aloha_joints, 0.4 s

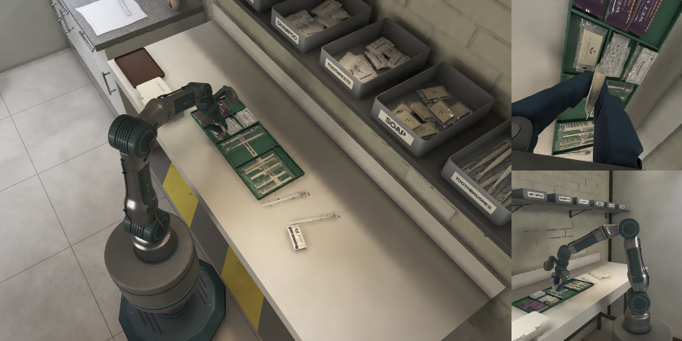R joints -31 4 113 -15 46 129, 475 214 76, 34 -1 -94, 94 1 34, 9. Torso joints 18. Base. Camera -61 -843 1422, 32 49 -81, 84 -55 0
[-0.540, 0.067, 1.980, -0.254, 0.811, 2.251, 0.10, 0.018, 0.000, 0.000, 0.000]

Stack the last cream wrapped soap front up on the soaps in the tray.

[-0.599, 0.155, 1.955, -0.282, 0.748, 2.344, 0.00, 0.018, 0.000, 0.000, 0.000]
